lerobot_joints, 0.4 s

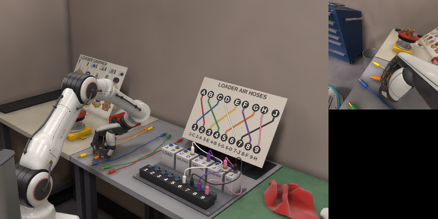R joints 17 41 84 18 86 -115, 621 -6 -1, -32 18 -93, 49 87 0, 0, tips 22 57 154, 27 73 157, 9 64 91, -14 61 82, -31 58 74. Torso joints 467. Base. Camera -938 -658 890, 91 21 -36, 23 -97 2
{"j1.pos": 16.7, "j2.pos": 41.1, "j3.pos": 83.9, "j4.pos": 17.8, "j5.pos": 86.5, "j6.pos": -115.1, "grip.pos": 0, "thumb_x.pos": 21.7, "thumb_y.pos": 57.2, "thumb_z.pos": 154.0, "index_x.pos": 27.4, "index_y.pos": 72.7, "index_z.pos": 156.9, "middle_x.pos": 9.2, "middle_y.pos": 63.9, "middle_z.pos": 91.1, "ring_x.pos": -14.3, "ring_y.pos": 60.6, "ring_z.pos": 81.6, "little_x.pos": -30.9, "little_y.pos": 58.0, "little_z.pos": 74.2, "t1.pos": 466.5, "forward.pos": 0.0, "left.pos": 0.0, "turn_left.pos": 0.0}

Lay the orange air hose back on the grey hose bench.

{"j1.pos": 16.8, "j2.pos": 41.2, "j3.pos": 83.9, "j4.pos": 17.8, "j5.pos": 86.5, "j6.pos": -115.2, "grip.pos": 7, "thumb_x.pos": 24.5, "thumb_y.pos": 44.5, "thumb_z.pos": 154.6, "index_x.pos": 24.2, "index_y.pos": 88.0, "index_z.pos": 156.1, "middle_x.pos": 9.2, "middle_y.pos": 61.8, "middle_z.pos": 100.3, "ring_x.pos": -14.3, "ring_y.pos": 58.6, "ring_z.pos": 88.6, "little_x.pos": -30.9, "little_y.pos": 57.0, "little_z.pos": 81.2, "t1.pos": 466.5, "forward.pos": 0.0, "left.pos": 0.0, "turn_left.pos": 0.0}
